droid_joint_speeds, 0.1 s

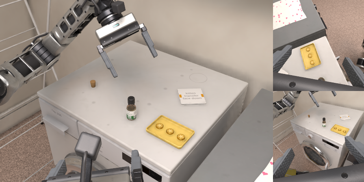R joints 56 30 -12 130 -79 87 -7, 324 -50 285, 10 91 -41, 99 -5 13, 110. L joints 51 69 -7 104 -73 97 -48, 420 320 249, 40 -56 -72, -92 -24 -32, 110. Torso joints 342. Camera 349 -382 667, 9 80 -59, 99 -11 0

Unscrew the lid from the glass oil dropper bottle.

[0.03, 0.00, 0.00, -0.01, 0.01, 0.01, 0.01, 0.00, 0.78, 0.00, -1.03, -0.11, 0.04, 0.02, -0.47, 0.00, -0.007]
